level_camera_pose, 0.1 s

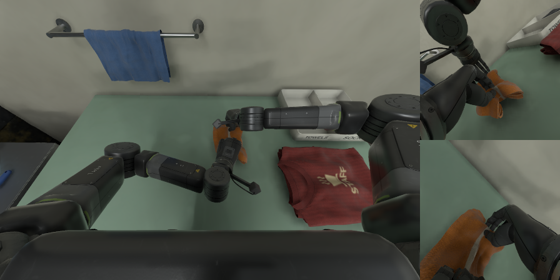R 93 507 399, -1 100 7, -17 -7 98, 5, tips 18 41 122, 23 62 126, 4 61 126, -13 55 121, -28 56 109. L 96 497 276, 17 87 46, -30 49 -82, 2, tips 17 -41 122, 20 -59 126, 5 -58 125, -13 -53 122, -28 -54 109. Base. Head 0 54. Camera 575, 0 84 55, 100 0 0
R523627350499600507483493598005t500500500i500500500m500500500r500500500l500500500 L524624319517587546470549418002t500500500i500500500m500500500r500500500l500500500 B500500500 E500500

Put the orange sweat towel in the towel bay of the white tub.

R523626350499600507483493598000t501522490i498482493m500491496r500499500 L524624319517587546470549418000t501477489i500518493m500508497r500501500
